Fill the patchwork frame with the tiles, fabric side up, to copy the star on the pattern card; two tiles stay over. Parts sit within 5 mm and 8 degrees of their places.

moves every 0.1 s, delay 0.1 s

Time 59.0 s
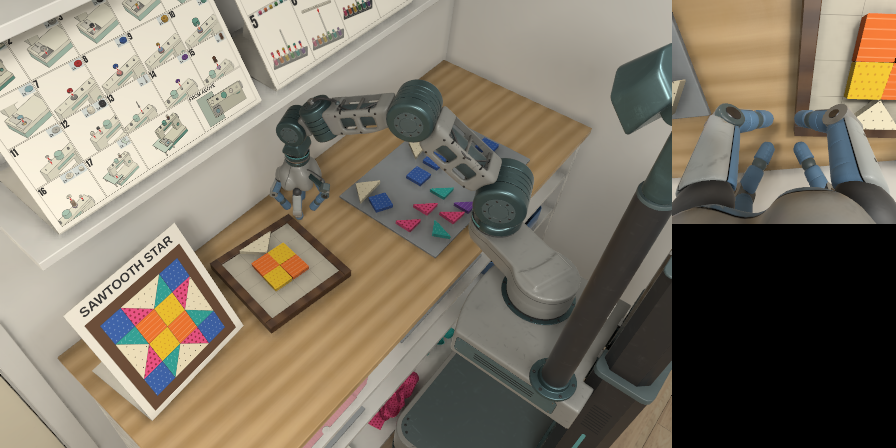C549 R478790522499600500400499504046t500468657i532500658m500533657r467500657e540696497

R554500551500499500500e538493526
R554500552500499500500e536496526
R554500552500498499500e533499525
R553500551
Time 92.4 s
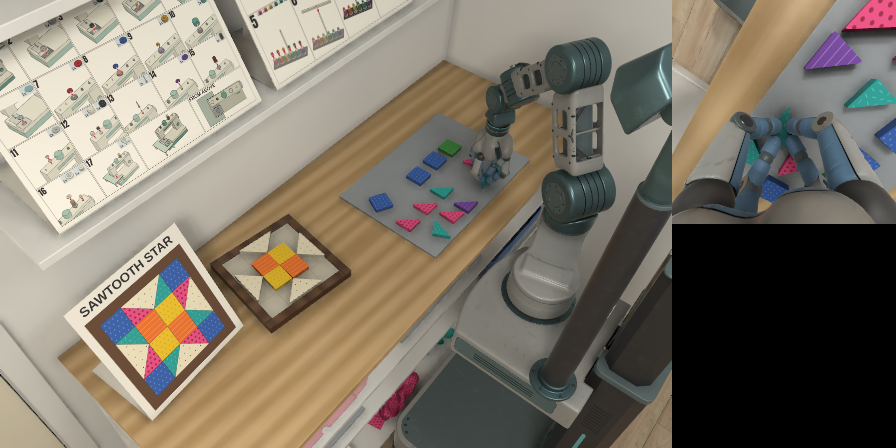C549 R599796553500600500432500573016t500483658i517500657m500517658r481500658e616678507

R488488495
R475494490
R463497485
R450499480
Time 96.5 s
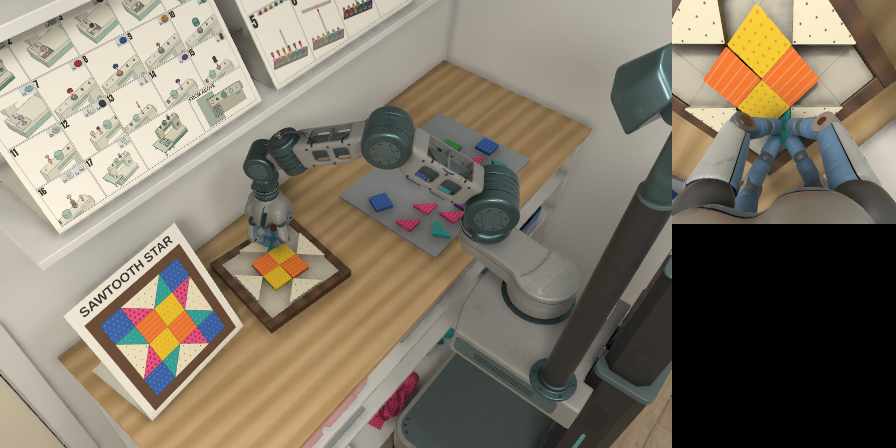C549 R458795496500600500434500575015t500482658i517500657m500517658r481500658e524703484

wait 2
Rt500504498i496500498m500494497r505500497
Rt500501499i500500499m500498498r502500498
Rt500497500i503500500m500503499r499500499
Rt500496500i505500501m500505500r497500500
Rt500496500m500506500
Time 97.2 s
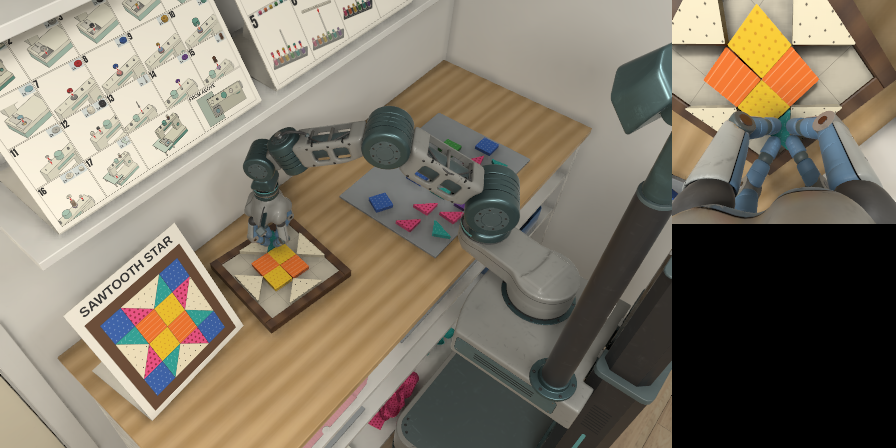C549 R458795496500600500434500575017t500481657i518500657m500517657r481500657e524703484

Rm500504500
Ri501500500m500501500
hold
hold
R502494501t500496500i504500500m500504500r496500500
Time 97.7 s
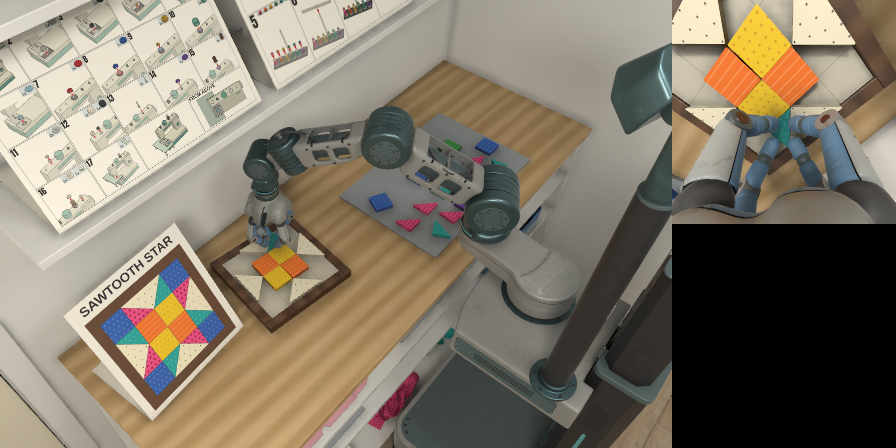C549 R458795496500600500434500575025t500478657i522500658m500522657r478500658e524703484

R505489501
R516489504500499500500t500497500r497500500
R529492507
R546495510500498500500
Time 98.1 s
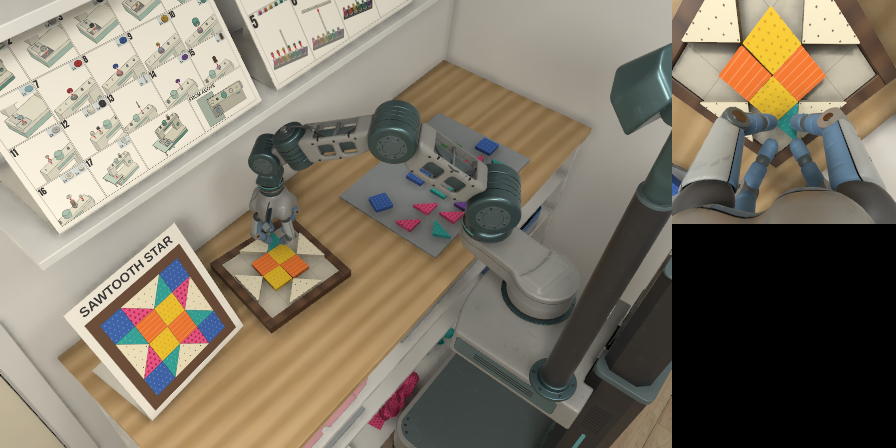C549 R463792497500600500434500575032t500474657i525500658m500525657r475500658e527700484

R561497513500497500500
R574498516499497500500
R582499518499497499500e562473514
R586500518500496499500e565477512
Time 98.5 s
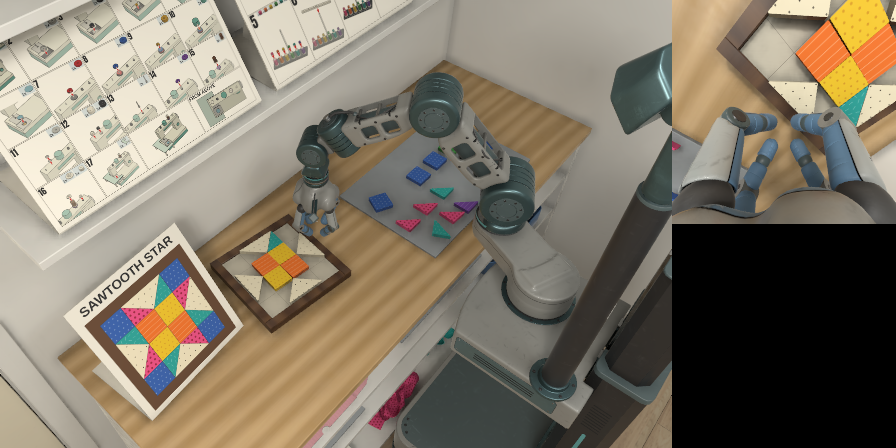C549 R490790503499600500431499572032t500474657i525500658m500526657r475500658e546687489

R586500518500496499500
R581502518499496499500
R574504516499497499500
R561505513499497499500
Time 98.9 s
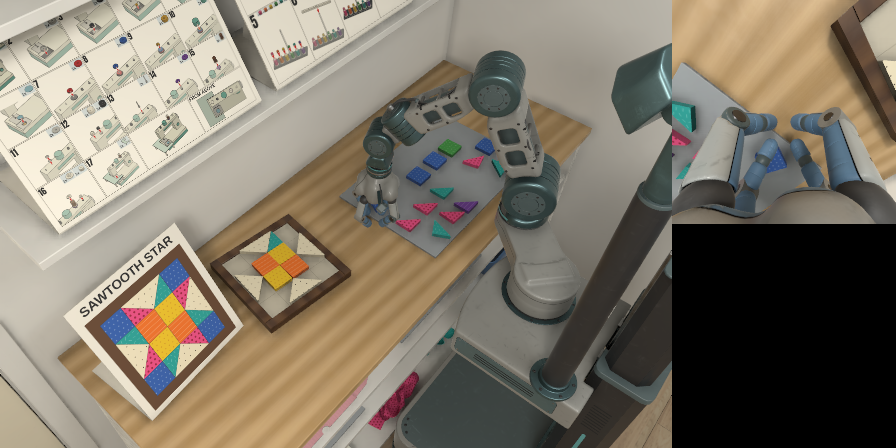C549 R526791510499600500427499568032t500474657i525500658m500526657r475500658e574678492

R547505510
R530505507500499498500
R516503503
R506501501
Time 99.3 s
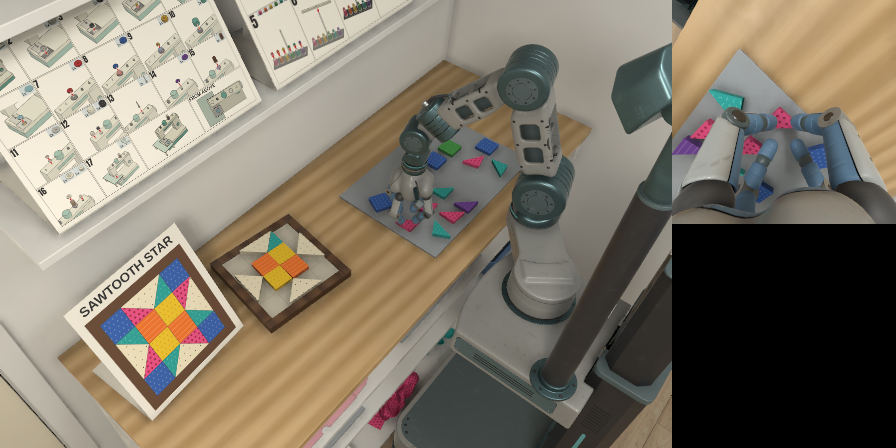C549 R544793514500600500425500566032t500474657i525500658m500526657r475500658e588675493

R501500501500500500500
hold
hold
R500507500
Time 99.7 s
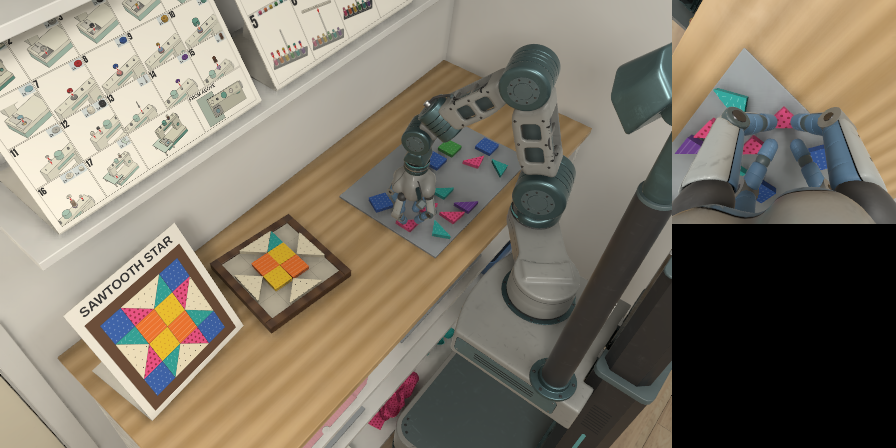C549 R545793514500600500425500566032t500474657i525500658m500526657r475500658e589675493

R500514500
R499514500
R499509500
R500504500
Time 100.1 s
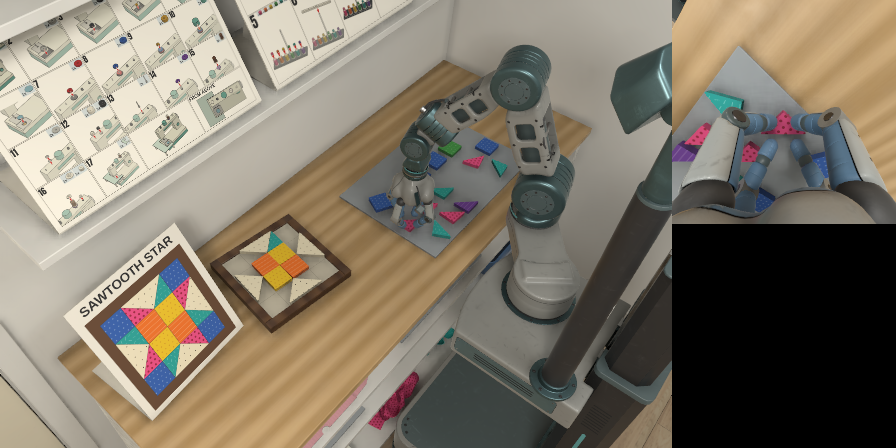C549 R544798514500600500425500566032t500474657i525500658m500526657r475500658e585676495

hold
R501500500
hold
Rt500505500i495500500m500495500r506500500
hold
Rt500505500i495500500m500495500r506500500
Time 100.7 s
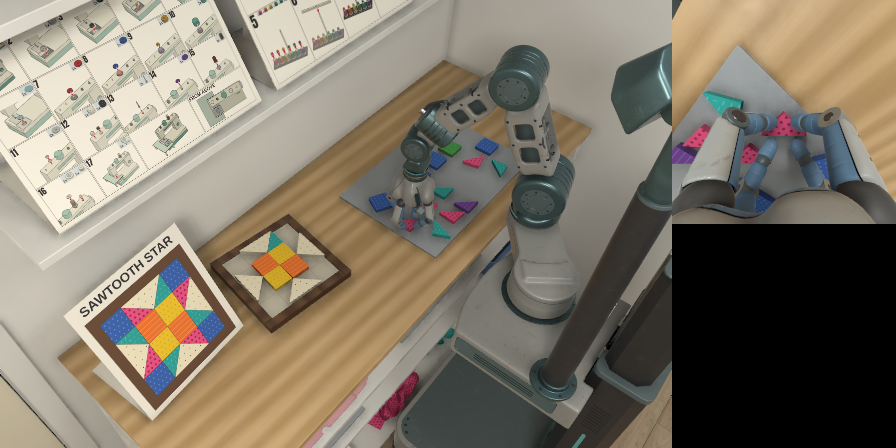C549 R545799514500600500425500566031t500475657i525500658m500525657r475500658e585677495

Rt500505500i495500500m500495500r506500500
Rt500505500i494500500m500495500r506500500
Rt500505500i494500500m500495500r506500500
R500501501t500501500i494500500m500495500r503500500
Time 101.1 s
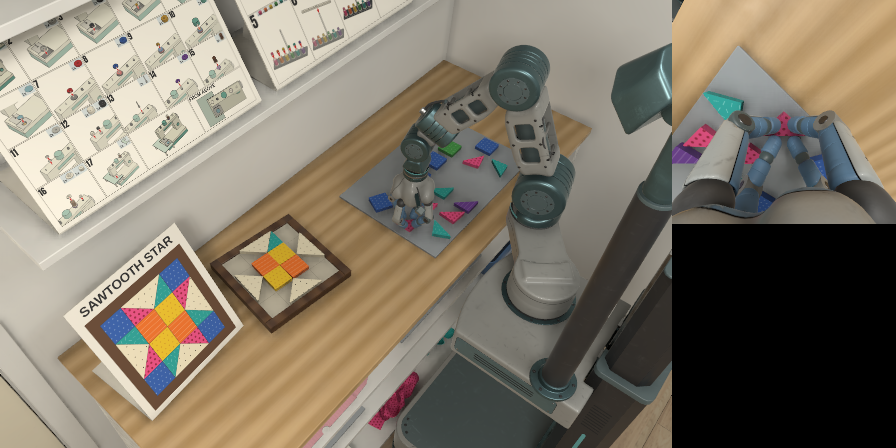C549 R545799514500600500425500566018t500482658i519500658m500519658r483500658e585676495

Rt500500499i499500499m500497500r501500499
Rt500505498i494500497m500495498r507500497
Rt500505498i493500496m500495497r508500496
hold
Rm500495497
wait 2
R500493500
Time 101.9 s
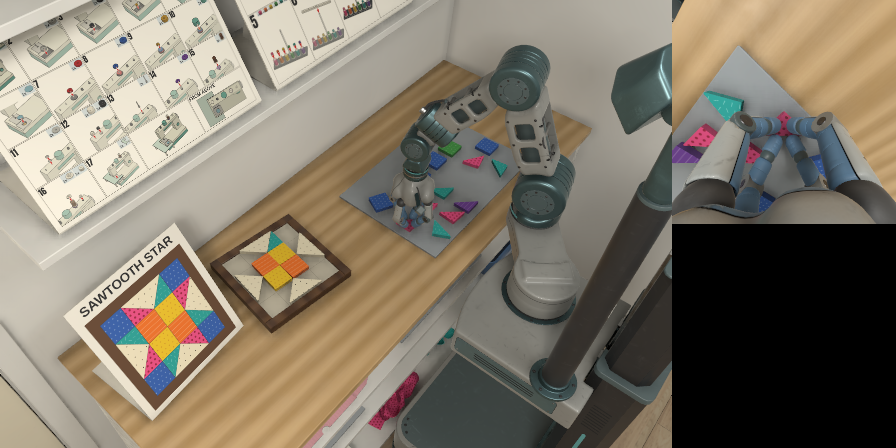C549 R545798514500600500425500566016t500482658i518500658m500517658r484500658e585676495

R499485500
R494484498
R486488496
R473493493500501499500
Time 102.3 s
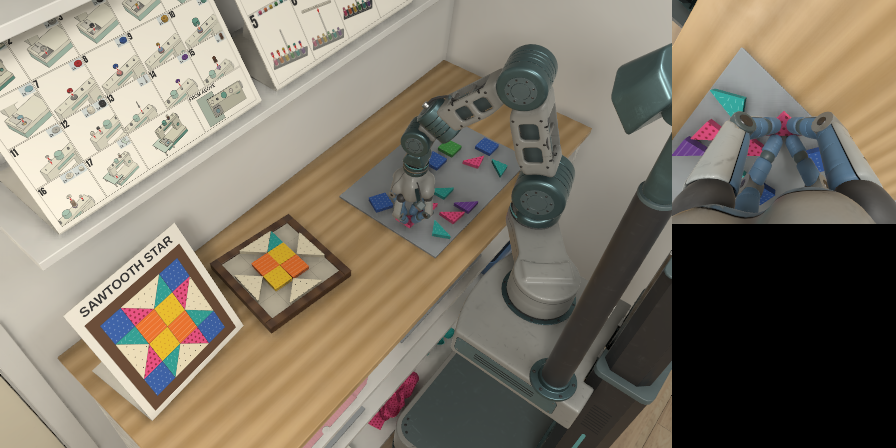C549 R544794514500600500425500566016t500482658i518500658m500517658r484500658e588675493

R461496489500502499500
R447497484500502500500
R436496481500502500500
R429495479500503500500
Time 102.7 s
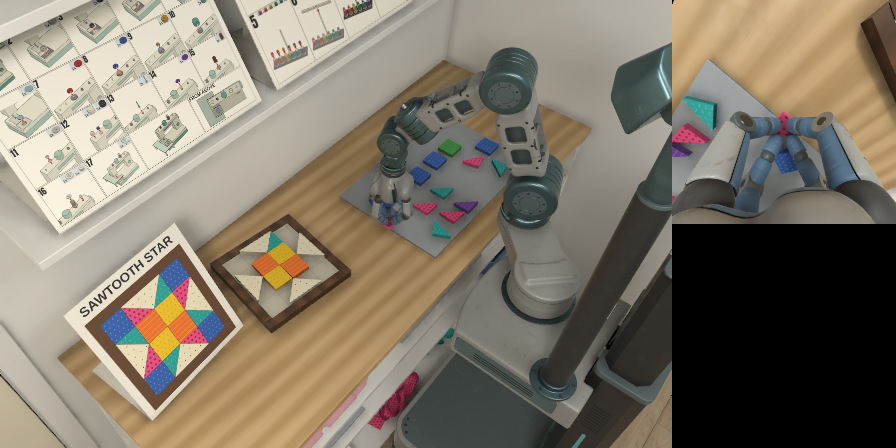C549 R528791510500600500426500568016t500482658i518500658m500517658r484500658e577677492

R426496478
R425498477500502501500e448521490
R425499477500503501500
R425500478500503501500
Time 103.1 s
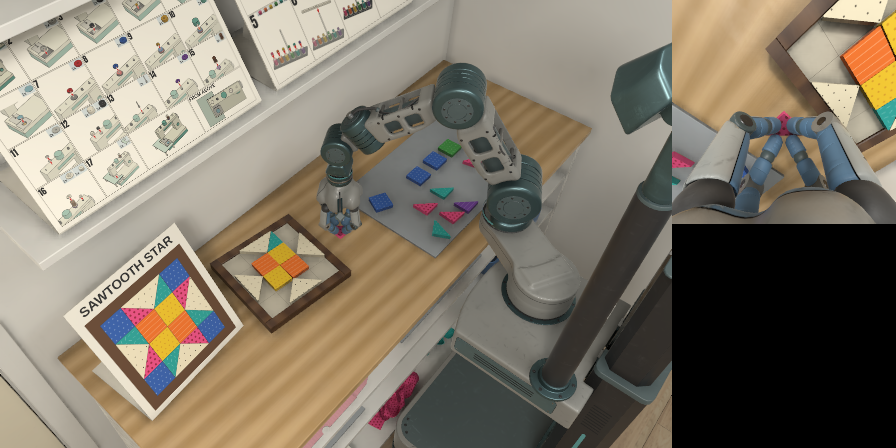C549 R496790500501600500429501570016t500482658i518500658m500517658r484500658e554684489

R425501478501503501500
R429502479501503501500
R436502480
R448502485500502501500
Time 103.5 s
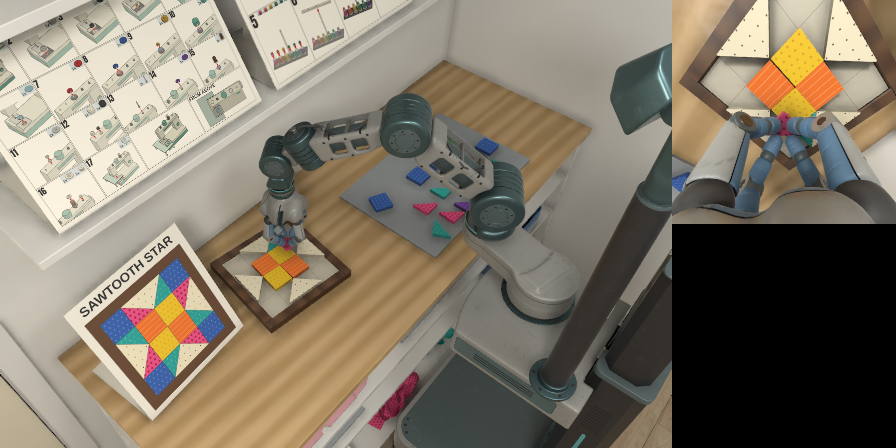C549 R464790491501600500432501574016t500482658i518500658m500516658r484500658e530697482

R460502489
R474502493
R486502496
R495500499
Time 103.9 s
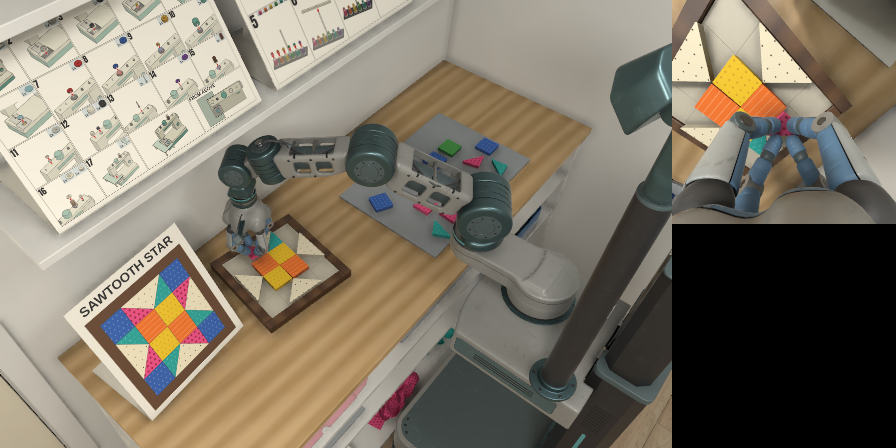C549 R446791485501600499434501575016t500482658i518500658m500516658r484500658e515709476

hold
hold
hold
R500503501500500501500
